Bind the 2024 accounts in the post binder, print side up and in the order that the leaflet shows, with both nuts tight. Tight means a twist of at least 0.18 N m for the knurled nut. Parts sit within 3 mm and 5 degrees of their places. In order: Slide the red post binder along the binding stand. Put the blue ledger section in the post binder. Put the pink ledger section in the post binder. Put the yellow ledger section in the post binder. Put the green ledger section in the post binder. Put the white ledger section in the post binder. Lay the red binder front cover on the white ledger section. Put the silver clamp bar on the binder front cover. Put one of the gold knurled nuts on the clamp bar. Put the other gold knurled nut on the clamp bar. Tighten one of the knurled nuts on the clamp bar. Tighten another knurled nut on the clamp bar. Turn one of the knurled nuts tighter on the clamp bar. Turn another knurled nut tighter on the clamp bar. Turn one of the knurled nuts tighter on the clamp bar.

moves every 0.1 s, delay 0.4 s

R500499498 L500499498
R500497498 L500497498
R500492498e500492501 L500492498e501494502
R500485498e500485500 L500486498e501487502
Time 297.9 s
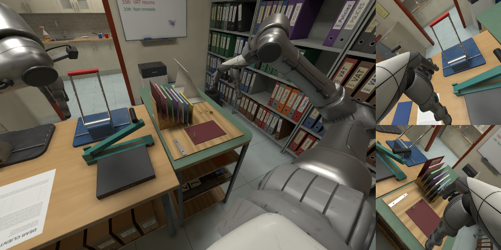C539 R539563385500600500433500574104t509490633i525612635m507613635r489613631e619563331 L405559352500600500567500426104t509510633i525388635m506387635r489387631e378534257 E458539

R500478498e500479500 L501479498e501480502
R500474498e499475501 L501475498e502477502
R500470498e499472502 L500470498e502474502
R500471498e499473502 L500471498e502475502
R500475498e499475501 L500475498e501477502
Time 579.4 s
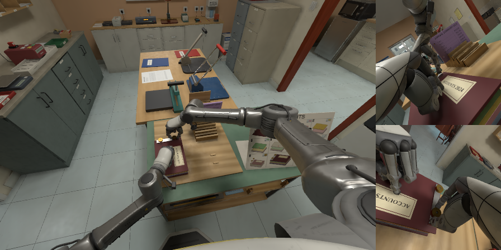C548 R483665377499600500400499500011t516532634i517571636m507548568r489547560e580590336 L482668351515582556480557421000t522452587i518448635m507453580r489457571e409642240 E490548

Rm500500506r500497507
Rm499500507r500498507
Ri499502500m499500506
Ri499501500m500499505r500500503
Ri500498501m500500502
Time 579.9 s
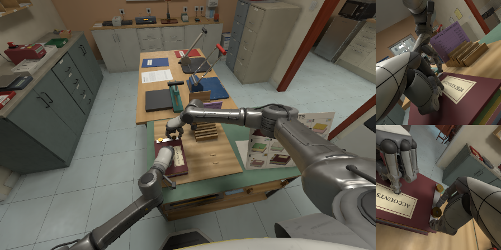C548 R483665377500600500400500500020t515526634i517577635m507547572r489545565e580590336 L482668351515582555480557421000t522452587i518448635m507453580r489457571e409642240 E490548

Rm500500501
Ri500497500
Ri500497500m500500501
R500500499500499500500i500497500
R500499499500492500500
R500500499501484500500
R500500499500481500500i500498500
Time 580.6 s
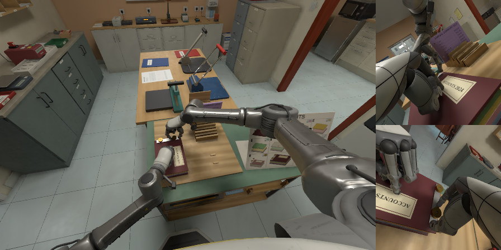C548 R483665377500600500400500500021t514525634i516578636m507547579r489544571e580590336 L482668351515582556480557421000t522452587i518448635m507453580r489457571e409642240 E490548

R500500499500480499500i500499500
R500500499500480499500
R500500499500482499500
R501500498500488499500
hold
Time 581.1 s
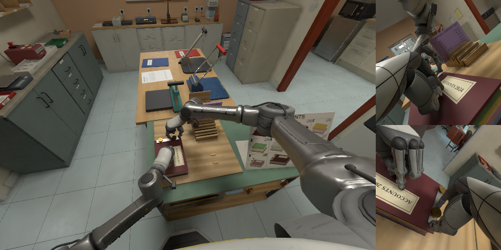C548 R483665378499600500402499482020t514525634i516576636m507547580r489544571e576589337 L482668351515582556480557421000t522452587i518448635m507453580r489457571e409642240 E490548

hold
Ri500500499
R500500499t500501500i500497500
Rt501505500i500495500
Ri500496500
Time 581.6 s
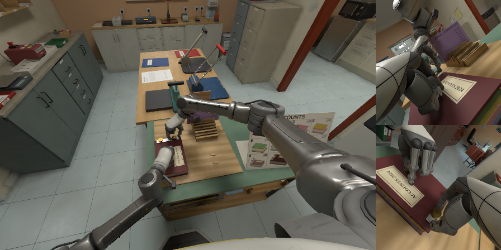C548 R483665377500600500409500458020t514525634i516575636m507547580r489544571e569588338 L482668351515582556480557421000t522452587i518448635m507453580r489457571e409642240 E490548

R501500499t501504500i500494500
Rt500504500i500494500
hold
Rt500503500i500499499
Rt500505499i501491498
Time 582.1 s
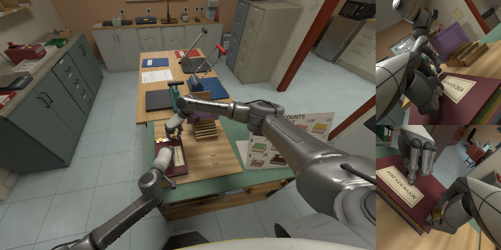C548 R483665377500600500409500458014t515530634i516573635m507547580r489544571e569588338 L482668351515582556480557421000t522452587i518448635m507453580r489457571e409642240 E490548

Rt501517495i503479493m500500497r500500498
Rt503527489i506468487r500500497
Rt503530488i506466486m500500496r500500497
Rt503530488m500500497r500500497
Rt503529488m500500497r500500497
Rt503529488m500500497r500500497
R501500499500502500500t503530488m500500497r500501497
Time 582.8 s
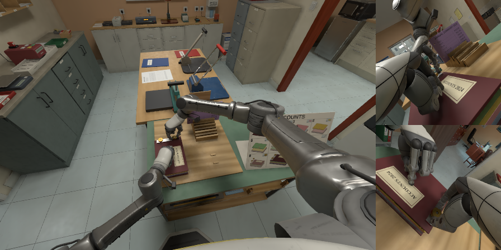C548 R483665377500600500409500458008t516533634i516569635m507547578r489544569e569588338 L482668351515582556480557421000t522452587i518448635m507453580r489457571e409642240 E490548

R501500499500508500500t503529488m500500497r500501497
R501500499500515500500t503530488m500500497r500501497e513498499
R502500499500519500500t503530488m500500497r500501497
R502500500501521500500t503530488m500500497
R501500500501521500500t504530488m500501498r500501499
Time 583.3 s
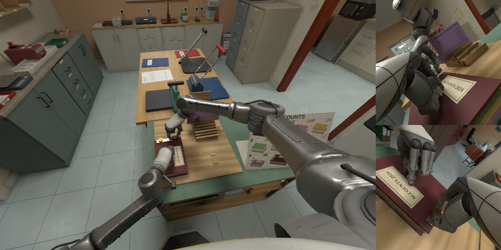C548 R483665377500600500408500460008t516533634i518568636m507547573r489544564e569588338 L482668351515582556480557421000t522452587i518448635m507453580r489457571e409642240 E490548

R502500501500519500500t504530488m500501498r500501499
R502500500500512500500t504530488m500501499
Rt504530488
R502500500501502500500t504530488
Rt504530488
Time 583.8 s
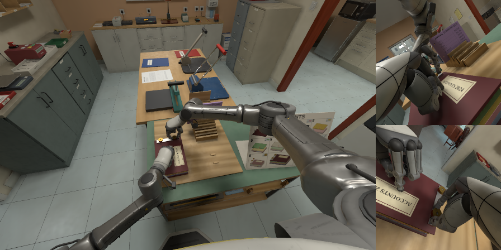C548 R483665377500600500400500493008t516534634i519568636m507548569r489546560e578588337 L482668351515582556480557421000t522452587i518448635m507453580r489457571e409642240 E490548

Rt505530488
Rt504523492i502476491
Rt501508498i500491498
Rt500499500i499500500
Ri500501500
Rt500499500
R501500500t500499500i500500499
Rt500497500i500502500
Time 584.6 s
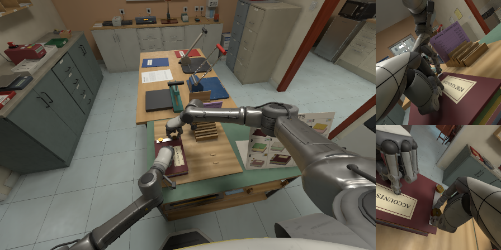C548 R483665377500600500400500500009t516533634i519569636m507548568r489546560e580588336 L482668351515582556480557421000t522452587i518448635m507453580r489457571e409642240 E490548

Rt499494500i499506500m500499504r500499503
Ri498506500m500498507r500499506
Ri498506499m500498508r500499507
Ri497504499m500500507r500499506
Rm500501505r500499505
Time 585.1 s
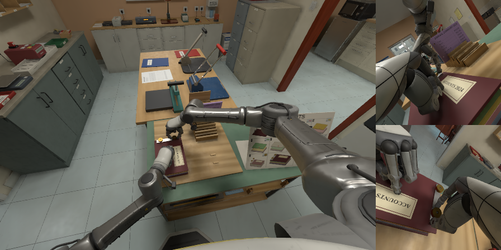C548 R483665377500600500400500500014t515530634i519572636m507548568r489546560e580588336 L482668351515582555480557421000t522452587i518448635m507453580r489457571e409642240 E490548

Ri498501500r500499504
Rm500500502
Ri500499500
hold
Ri501497500
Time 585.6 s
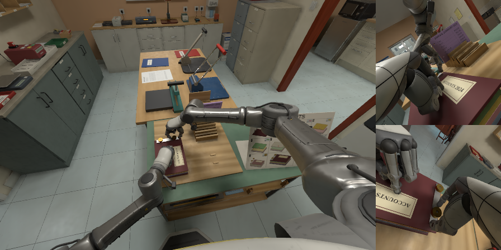C548 R483665377500600500400500500021t515526634i516578635m507547579r489544569e580588336 L482668351515582555480557421000t522452587i518448635m507453580r489457571e409642240 E490548

R500498499
R500490499
R498482498500499500500
R490481496500494500500
R481487495500488500500
R473493493500483500500
R470497493500481499500
R469499493500481499500
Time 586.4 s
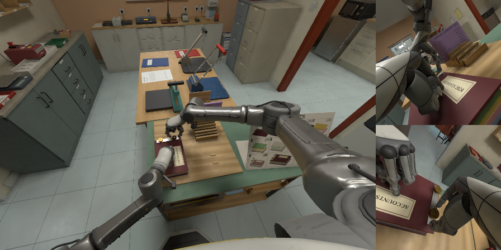C548 R483663377500600500400500500020t514526634i516576635m507547580r489544571e581586337 L482668351515582555480557421000t522452587i518448635m507453580r489457571e409641240 E490548

R471500493500482500500
R480506494500487500500
R489511496500492500500
R496514498
R500514499
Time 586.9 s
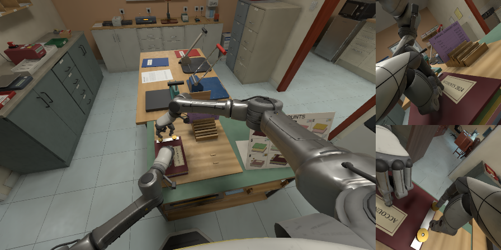C548 R470659375500600500404500471020t514526634i516576635m507547580r489544571e564585340 L482668351515582555480557421000t522452587i518448635m507453580r489457571e409642240 E490548

R501509499
hold
Rt500501500i500501500
Rt500506499i500496499m500500499r500500499
Rt501512497i501489498m500500497r500500497
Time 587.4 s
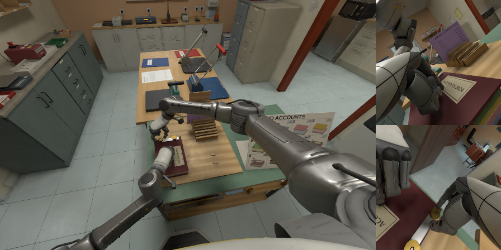C548 R464664373500600500409500458020t514526634i516576635m507547580r489544571e553588339 L482668350515582556480557421000t522452587i518448635m507453580r489457571e409642240 E490548

Rt502522494i503480495m500500496
R501499498t502528490i504473491m500500496r500500497
Rt502525491m500500497r500500497e498497501
Rt502526490i504474490m500500497r500500497
Rt503527490i505474490m500500497r500501497
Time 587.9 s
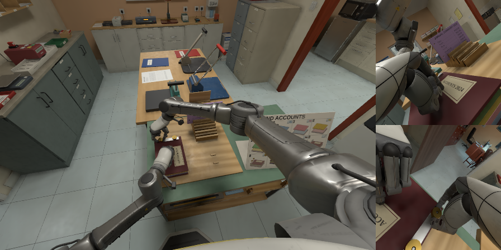C548 R464666373500600500409500458010t516533633i517571634m507547578r489544569e553589338 L482668351515582555480557421000t522452587i518448635m507453580r489457571e409642240 E490548

Rt502527490m500500497r500501497
Rt502527490m500500497r500501497
R501499499500501500500t502524491i501477491m500500497r500501497
R501499499500508500500t501515495i498485495m500501497r500501497
R501499499500515500500t500509497i497491497
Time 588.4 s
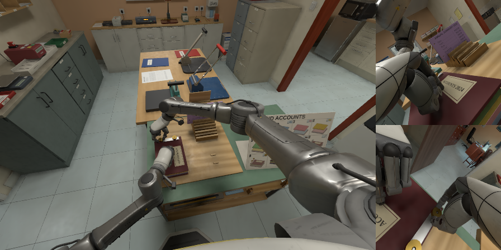C548 R464665373500600500409500458008t516534633i519569634m507547572r489545565e553588339 L482668350515582555480557421000t522452587i518448635m507453580r489457571e409642239 E490548

R501499499501519500500t501511497i499489497m500501499r500501499
R501499501501520500500t502515496i501486496m500501499
R501499501500520500500t502519494i502482494
R501499500500519501500t503522492i503479492
R501499499501512501500t503524491i503476491
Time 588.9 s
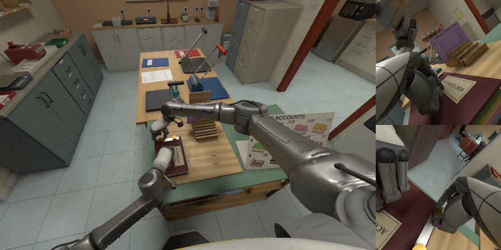C548 R464665373500600500404500472009t516533633i518569634m507548568r489546560e556588339 L482668351515582556480557421000t522452587i518448635m507453580r489457571e409642240 E490548

Rt504527489i504473489
Rt503527489
R501499499500501500500t503527489
Rt504526489
Rt504526489i498473488
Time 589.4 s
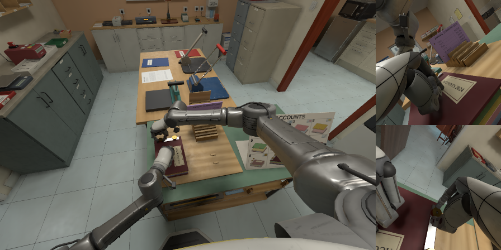C548 R464665373500600500400500500009t516534633i518569634m507548567r489547560e564589338 L482668351515582556480557421000t522452587i518448635m507453580r489457571e409642240 E490548

Rt503520493i497477491 Li500501500
Rt501507498i500492498
Rt500501500i504500500
Rt500500499i504500500 Li500499500
Ri502500500
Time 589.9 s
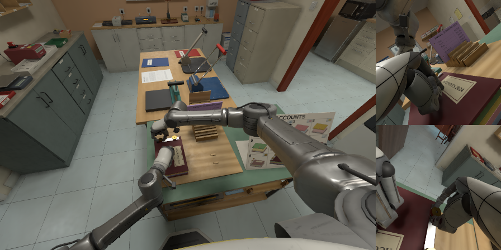C548 R464665373500600500400500501008t516535633i520569635m507548567r489547560e564589338 L482668350515582555480557421000t522452587i518448635m507453580r489457571e409641239 E490548

Rt500499500i501500500
Rt500499500i501501500
hold
Li499497501
Rt500499500i499501500m500500501r500499501
Rt499497500i497502500m500499504r500498504 Li499496501
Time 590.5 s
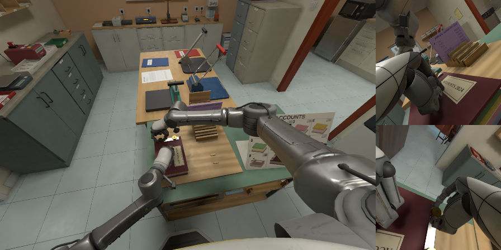C548 R464665373500600500400500501012t516532633i524572635m507548567r489547560e564589338 L482668351515582556480557421000t522453587i519450634m507453580r489457571e409642240 E490548

hold
hold
R500500499500492500500 Li499495501
R500500499500484500500
R500499500500480500500 Li499496501
R500499499500480500500i501500501 Li500498501
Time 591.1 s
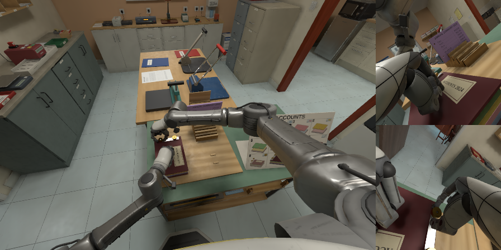C548 R464665373500600500400500501015t515529633i522574635m507548571r489545563e564589338 L482668351515582555480557421000t522453587i519450634m507453580r489457571e409642240 E490548

R500499499500480500500
R501499499500482499500
R501500499500488499500 Li499500500
Li500501500
hold
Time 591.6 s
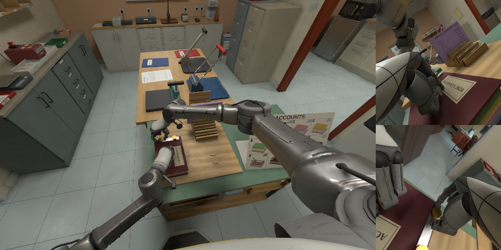C548 R464665373500600500403500475016t515529633i521574635m507547571r489545564e558588339 L482668351515582555480557421000t522453587i519449634m507453580r489457571e409642240 E490548

R501499499i500501500
Rt499498501i495501499m499500509r500499507
Rt500501502i495498500
R501499500t500502501
Rt501504500i499497500m500500502
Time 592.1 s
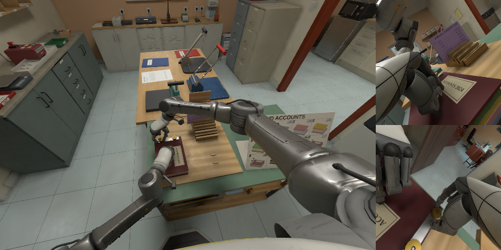C548 R464665373500600500409500458015t515529633i522573636m507547571r489545564e553588339 L482668351515582556480557421000t522452587i519448635m507453580r489457571e409642240 E490548

Rt501505500i500494500
R501500499i500499500
Rt500504500
Rt500506498i500491497
Rt501517494i502479493m500500497r500500498
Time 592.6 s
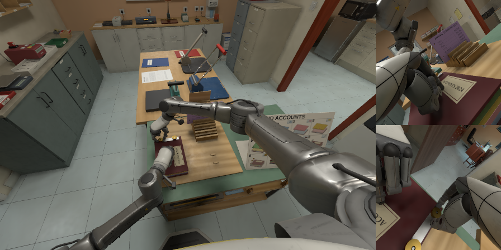C548 R464665374500600500409500458014t515530634i517573636m506547580r489544571e553588339 L482668351515582556480557421000t522452587i519448635m507453580r489457571e409642240 E490548

Rt503528489i505468488r500500497
Rt503530488i506467487m500500496r500500497
Rt503530488i506468487m500500497r500500497
Rt503530488m500500497r500500497
Rt503530488m500500497r500500497
R502500499500501500500t503530488m500500497r500501497
R502500499500508500500t503530488m500500497r500501497e507498501
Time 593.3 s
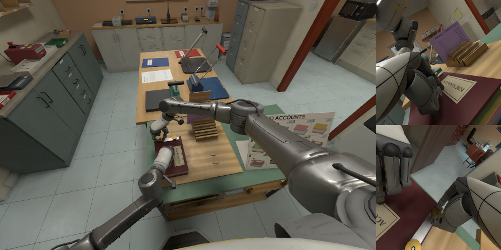C548 R464665373500600500409500458008t516534634i516569635m507547577r489544568e553588339 L482668351515582556480557421000t522452587i519448635m507453580r489457571e409642240 E490548

R502500499500515500500t503530488m500500497r500501497
R502500499500519500500t503530488m500500497r500501497
R502500499501520500500t503530488m500500497
R502500499501521500500t502530488m500501498r500501499
R502500499500519500500t502530488m500501498
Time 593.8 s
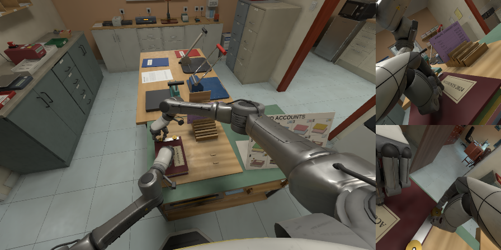C548 R464665373500600500407500462008t516534634i516569635m507547572r489545563e555587339 L482668351515582556480557421000t522452587i519448635m507453580r489457571e409642240 E490548

R502500499500512500500t502530488
Rt502530488
Rt502530488
Rt502530488
Rt501523491i504476491
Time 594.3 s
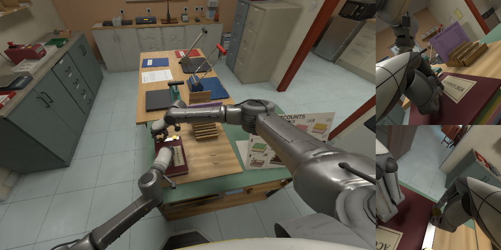C548 R464665373500600500400500496008t516534634i517569635m507548568r489546560e563587339 L482668351515582556480557421000t522452587i519448635m507453580r489457571e409641240 E490548

R502500500500501500500t500508498i501492498
Rt500499500i499500500
Ri500501500
Rt500499500
R501500499t500499500i500500499
Rt500497500i500502500
Rt499493500i500505500m500499504r500499503
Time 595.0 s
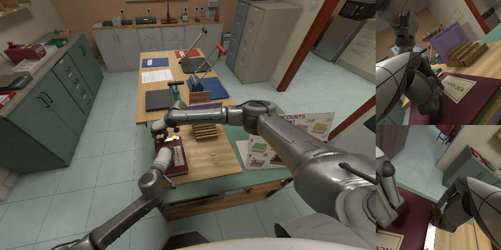C548 R464665374500600500400500500010t516533634i517570636m507548568r489546560e564587339 L482668351515582556480557421000t522452587i519448635m507453580r489457571e409641240 E490548

Rt499494500i500506500m500499506r500499506
Ri499506500m500500506r500499506
Ri499505500m500500507r500499506
Rm500500506r500499505
Ri500498500m500499505
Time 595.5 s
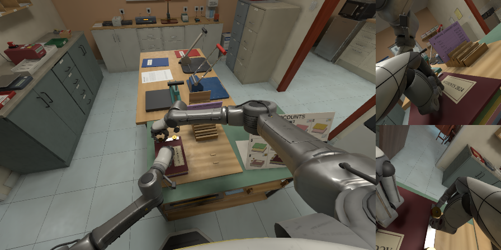C548 R464665374500600500400500500017t515528634i517574635m507548570r489545562e564587339 L482668351515582556480557421000t522452587i519448635m507453580r489457571e409641240 E490548

Ri500496500m500500502
Rm500500501
Rm500500501
hold
R501499498500499500500t500505499i501495499m500500499
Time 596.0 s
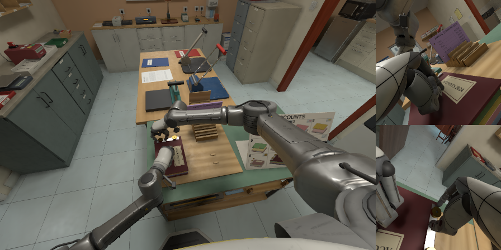C548 R464665373500600500400500500021t514526634i516579635m507547579r489544571e564587339 L482668351515582556480557421000t522452587i519448635m507453580r489457571e409641240 E490548

R501500498500492500500t500510498i501491498m500500497r500500497
R500500499500485500500t500509498i501491498m500500496
R500499499500481500500t499496501i499503501m500500502r500499501
R500499499500480500500m500500502
R500499498500480500500t499492502i500505502r500500503
R501499499500481500500i500504501m500501501
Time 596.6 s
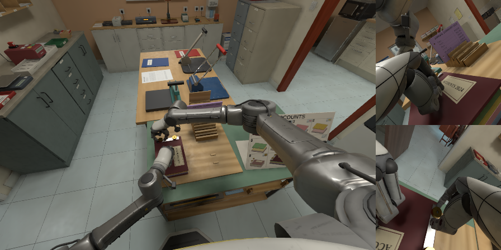C548 R464665373500600500400500493011t516532633i517572634m507547578r489544569e563587339 L482668351515582556480557421000t522452587i519448635m507453580r489457571e409641240 E490548

R501499499500488500500
R500500499t500498500i500500499
Ri500498500
Ri500498500
Rt501503500
